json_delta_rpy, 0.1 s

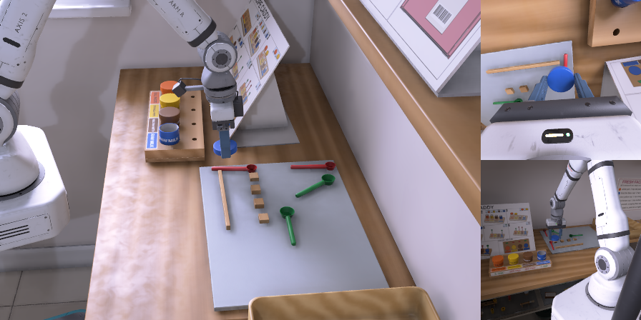R 523 -93 907, 6 -3 -100, 36 93 -1, 52. Camera 65 -1147 1626, 35 76 -55, 91 -42 1

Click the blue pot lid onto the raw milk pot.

{"arm": {"position": {"x": -11.0, "y": 20.0, "z": 5.5}, "rotation": {"roll": -0.3, "pitch": -0.7, "yaw": 0.2}, "grip": 0.38}}
